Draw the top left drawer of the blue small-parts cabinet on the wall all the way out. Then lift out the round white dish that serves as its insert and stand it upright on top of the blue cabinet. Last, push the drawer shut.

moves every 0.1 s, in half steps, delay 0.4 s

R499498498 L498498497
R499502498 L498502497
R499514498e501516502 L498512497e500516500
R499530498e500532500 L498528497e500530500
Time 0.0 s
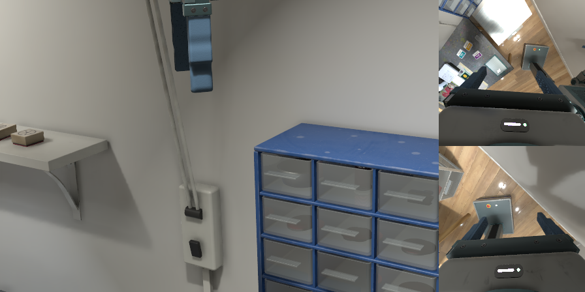C516 R529683256500600500519500402110e446659240 L489541431500600500519500402110e401505441

R499546498e500546500 L498544497e500548500
R499558498e497550500 L498558497e501564509
R499562498e496552498 L498560497e503568510
R498556497e497552500 L498556497e502560506
R499550498e500552500 L498548497e500550500
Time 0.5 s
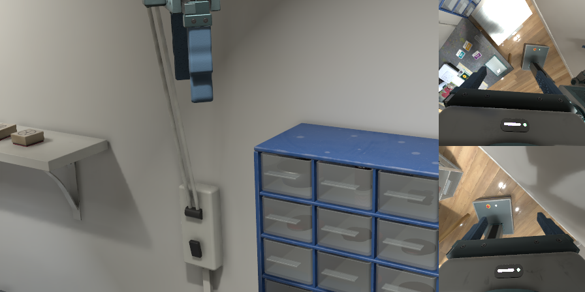C516 R529686256500600500519500402110e446661240 L489544431500600500519500402110e401507442

R498550497e500552500 L498548497e500552500
R498552497e500552500 L497548495e500554500
R498550497e500552500 L498548497e500554500
R499548498e501552502 L498548497e500550500
R499546498e501552502 L499546498e500548497
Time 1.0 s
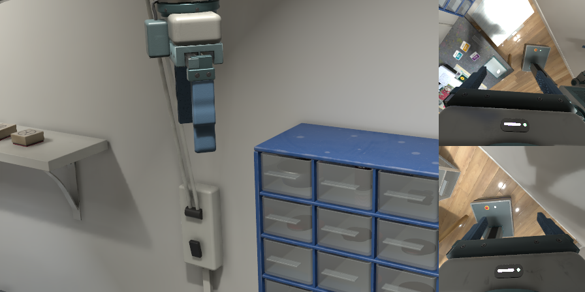C516 R529699256500600500519500402110e446672240 L489557431500600500519500402110e401520443

R499540498e504552502 L498540497e499540491
R499528498e504542502 L498526497e497526490
hold
hold
hold
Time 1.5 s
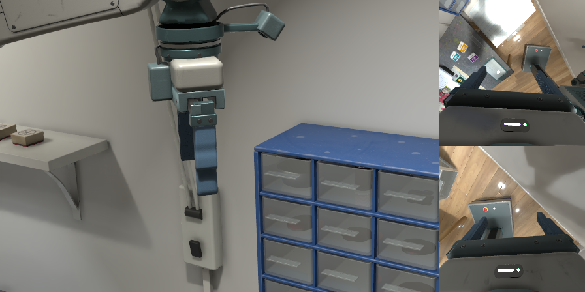C516 R529710256500600500519500402110e445683240 L489568431500600500519500402110e401532443

hold
hold
L507508524503492500472
L516516550504482499500
L528528581506470501500
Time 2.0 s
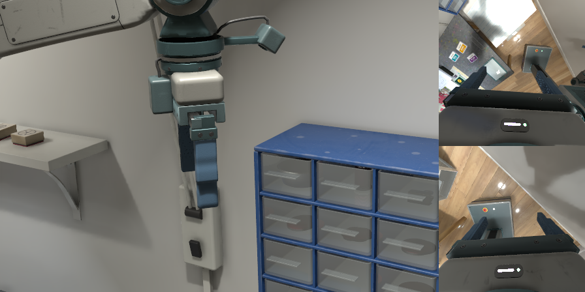C516 R529712256500600500519500402110e446689240 L489571431500600500519500402110e401535441

L535536600506464501500
L537540611507460503500
L537538614508460501500
L536536612508460501500
L537536611510460500500
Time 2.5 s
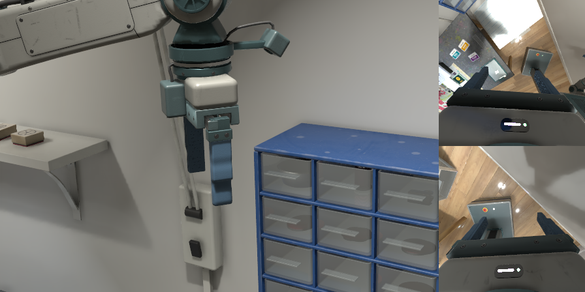C516 R529712256500600500519500402110e446689240 L492574440500600501530501405091e404540445

L537536611510460500500
L538538613510460500500
L538538615510460500500
L538536613508460501500
L537532604508466501500
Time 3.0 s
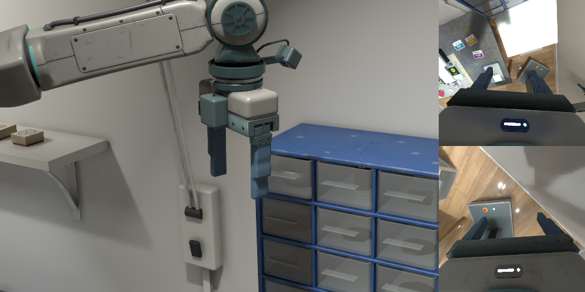C516 R529712256500600500519500402110e446689240 L500583466497600505557506418082e413545451

L536530592507472500500
L533524574507480500500
L531520561
L529516548
L526512540
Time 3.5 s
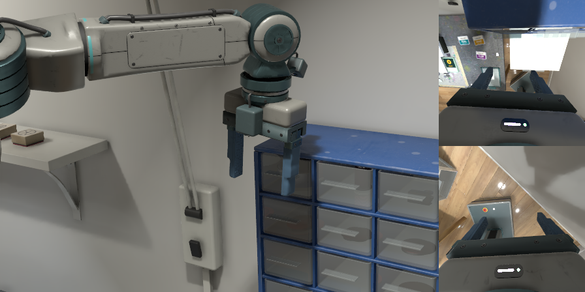C516 R529713256500600500519500402110e446689240 L509592490493599509578511438082e427538450

L517508524502500499500
hold
hold
hold
hold
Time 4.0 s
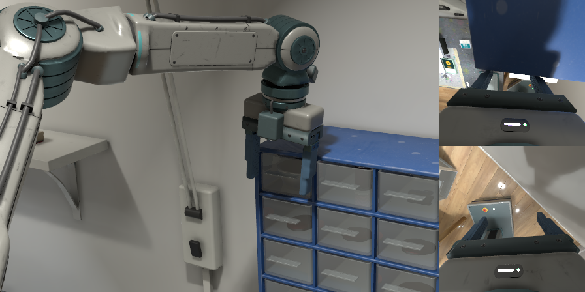C516 R529713256500600500519500402110e446689240 L516597503492599510582512444082e442535448

hold
hold
L498496497
L497494495
hold
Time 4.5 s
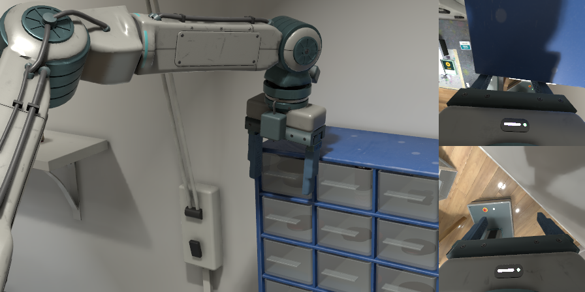C516 R529712256500600500519500402110e446689240 L516597504493599511582512444082e444535448

hold
hold
hold
L498496497500500500460
L498496497500500500460
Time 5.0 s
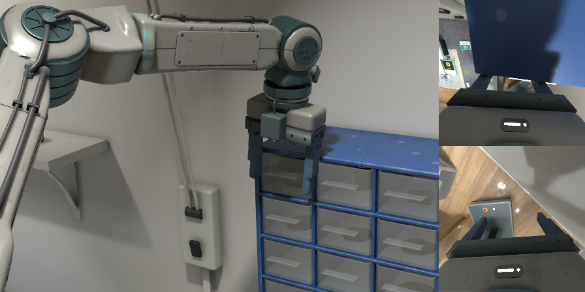C516 R529713256500600500519500402110e446689240 L516597504493599511582512444082e444535448

L498496497500500500460
hold
L498496497500500500460
L501496494500500500490
L500496493500500500490
L491496477500500500490
L478496459
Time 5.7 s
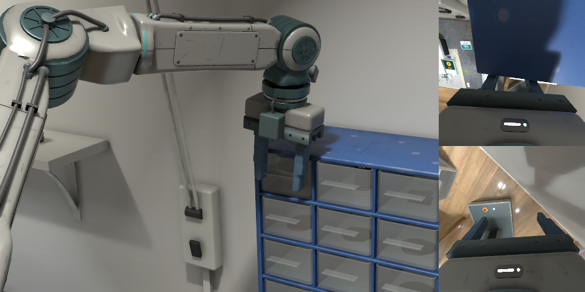C516 R529712256500600500519500402110e446689240 L515597504493599511582512444055e444535448

L463496438
L455496426
L451496422499500498500
L450496420
L453496420
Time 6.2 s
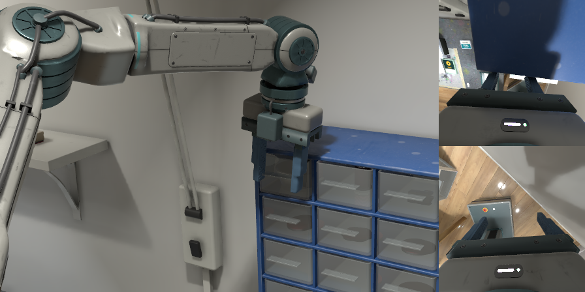C516 R529712257500600500519500402110e446689240 L514597502493599511582512444055e441535449

L454496422
L462496433
L471496445
L482498464
hold
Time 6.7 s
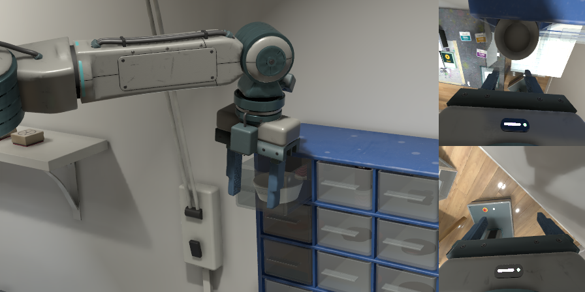C516 R529712256500600500519500402110e446689240 L504597487492599512582513445055e422547454

hold
hold
L498498487
L498498487496500498527
hold
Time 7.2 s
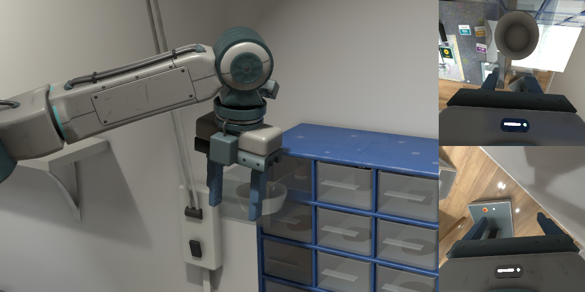C516 R529712257500600500519500402110e446689240 L498597478492599513582514445055e416565458

hold
hold
hold
hold
L498496501
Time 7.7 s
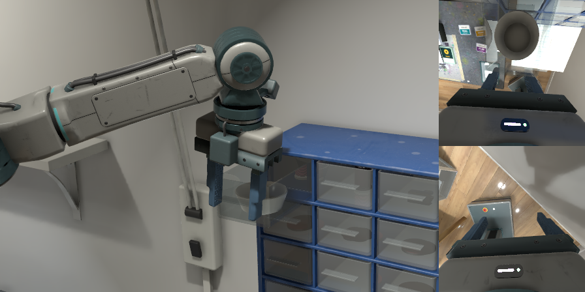C516 R529713257500600500519500402110e446689240 L498597478492599512582514445057e416565458

L499474498
L497444495500502500500
L498416497499510498500
L503408500495522496500
L512430513489540495500
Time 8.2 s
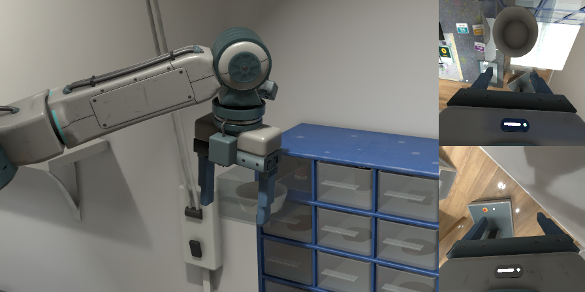C516 R529713256500600500519500402110e446689240 L498597477493599511582512445082e416567459

L521464529484556494500
L526492540481566494500
L527502545481568494500
L526500540481570494500
L524496534481570494500
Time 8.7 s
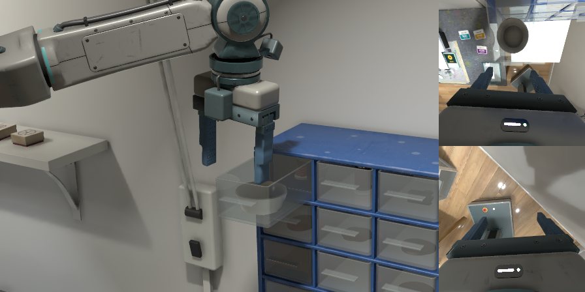C516 R529713256500600500519500402110e446689240 L499582478496600508573508432082e415546452

L523494533481570494500
L523496533484566494500
L519498530487558495500
L516498526489544495500
L508498514493528497500
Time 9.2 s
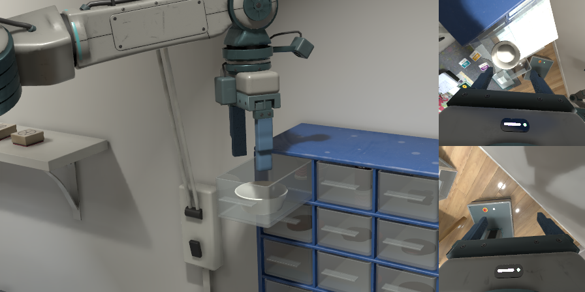C516 R529712256500600500519500402110e446689240 L505583488500600492529493405082e424538450

L501496504
hold
hold
hold
hold
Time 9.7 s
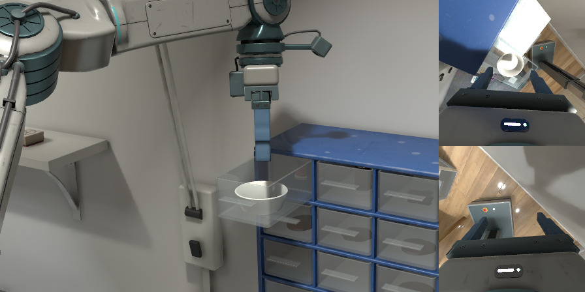C516 R529713256500600500519500402110e446689240 L509583494499599483494483402082e437534448

hold
L499514496
L497528492
L496540491499500498500
L497544492
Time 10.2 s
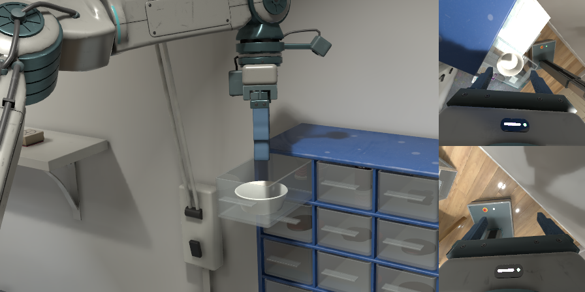C516 R529713256500600500519500402110e446689240 L509582493499599483493483402082e437534448

L499544491
L499544491
L499540491500500500500
L499536491498500501500
L497524492
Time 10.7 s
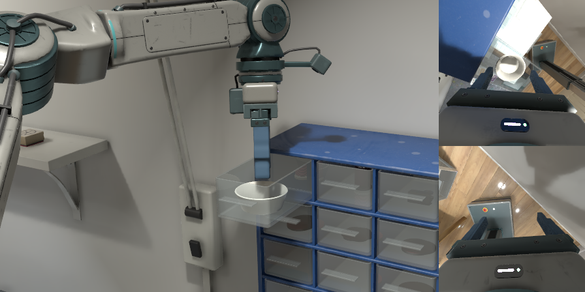C516 R529713256500600500519500402110e446689240 L509590493499598483493483402082e435537450

hold
hold
hold
hold
hold
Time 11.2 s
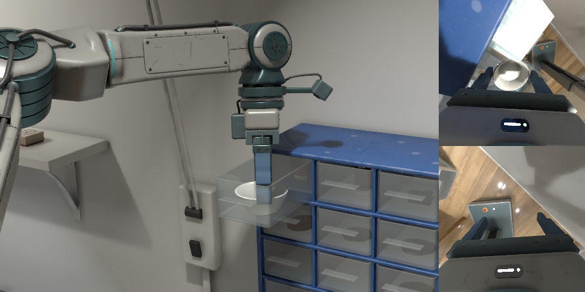C516 R529713256500600500519500402110e446689240 L509598492499598482493482402082e434542452

L499496498500500500489
hold
hold
hold
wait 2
L497482495502500499494
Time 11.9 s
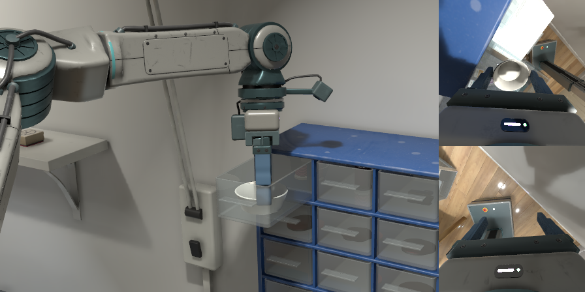C516 R529713256500600500519500402110e446689240 L509598492499598482493482402082e434542452

L497456495
L497428495
L498410497500500500500
L502406499500494500500
L508412504500484500500
L518432514500470500500
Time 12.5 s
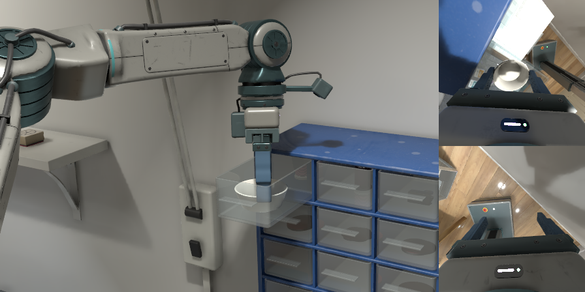C516 R529713256500600500519500402110e446689240 L509596492499598482493482402075e433541452

L527462525500452500500
L536486533500438500500
L541498537500432500500
L541500537500430500500
L540500535502430499500
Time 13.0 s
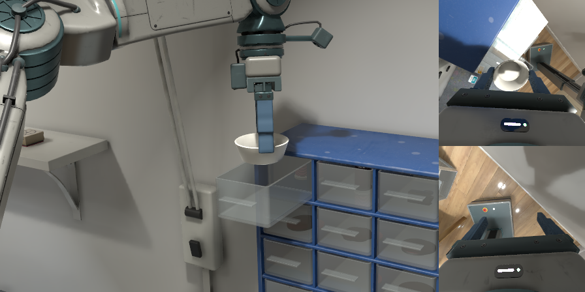C516 R529713256500600500519500402110e446689240 L511578493500598482501482402075e439532447

L538498537502430499500
L538498537502430499500
L538498537502432499500
L538500537502432499500
L533502533500440500500
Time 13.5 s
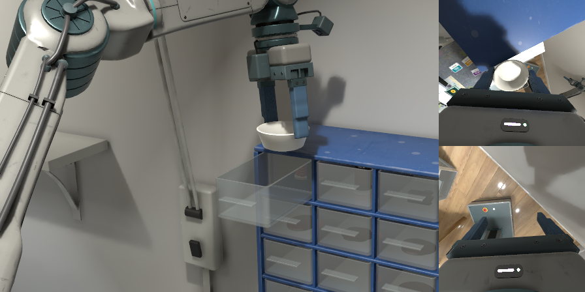C516 R529713256500600500519500402110e446689240 L519577501508598484548482414075e451531445

L525504524500454500500
L515508514500472500500
L505514504502486499500
L499512498
L495506496
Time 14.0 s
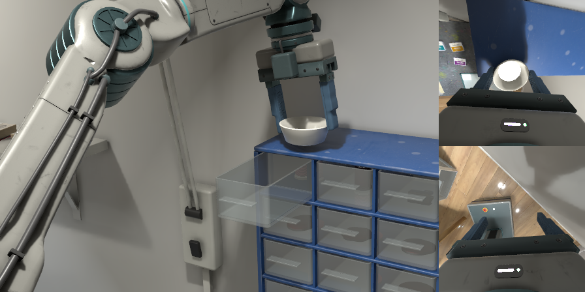C516 R529713256500600500519500402110e446689240 L528578510515598491584482449075e463535444

hold
hold
hold
L499498496500500500519
hold
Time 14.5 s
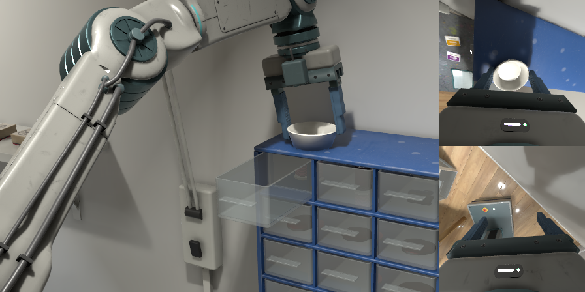C516 R529713256500600500519500402110e446689240 L530581512516598493590482460075e465537445

hold
hold
hold
hold
L495486496503500505500
